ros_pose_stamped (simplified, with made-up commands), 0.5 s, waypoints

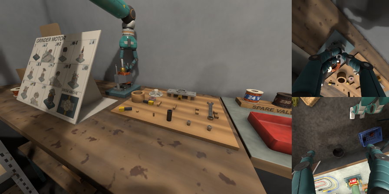R 304 -357 194, 0 0 -100, 0 100 0, 126, tips 0 -75 146, 12 74 147, -12 74 147. L 530 548 130, -3 3 -100, 86 -51 -5, 3, tips 0 10 145, 12 -10 147, -12 -9 147. Base. Head 44 23. Camera 174 65 194, 66 65 -38, 70 -71 0
right_pose: {position: {x: 0.3042, y: -0.3572, z: 0.1942}, orientation: {x: -0.001, y: 1.000, z: 0.000, w: 0.001}}
right_gripper: {position: 0.1261}
right_thumb: {thumb_x: 0.0000, thumb_y: -0.0749, thumb_z: 0.1456}
right_index: {index_x: 0.0115, index_y: 0.0736, index_z: 0.1467}
right_middle: {middle_x: -0.0115, middle_y: 0.0736, middle_z: 0.1467}
left_pose: {position: {x: 0.5302, y: 0.5476, z: 0.1298}, orientation: {x: -0.869, y: -0.494, z: 0.007, w: 0.023}}
left_gripper: {position: 0.0027}
left_thumb: {thumb_x: 0.0000, thumb_y: 0.0105, thumb_z: 0.1452}
left_index: {index_x: 0.0115, index_y: -0.0097, index_z: 0.1466}
left_middle: {middle_x: -0.0115, middle_y: -0.0091, middle_z: 0.1465}
base: {forward: 0.0000, left: 0.0000, turn_left: 0.000}
head: {pan: 0.775, tilt: 0.395}

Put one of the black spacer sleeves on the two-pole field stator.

right_pose: {position: {x: 0.3041, y: -0.3573, z: 0.1943}, orientation: {x: -0.001, y: 1.000, z: 0.000, w: 0.001}}
left_pose: {position: {x: 0.5311, y: 0.5478, z: 0.1275}, orientation: {x: -0.869, y: -0.494, z: 0.006, w: 0.023}}
left_gripper: {position: 0.0066}
left_thumb: {thumb_x: 0.0000, thumb_y: 0.0129, thumb_z: 0.1449}
left_index: {index_x: 0.0115, index_y: -0.0123, index_z: 0.1467}
left_middle: {middle_x: -0.0115, middle_y: -0.0118, middle_z: 0.1466}
base: {forward: 0.0001, left: 0.0000, turn_left: 0.000}
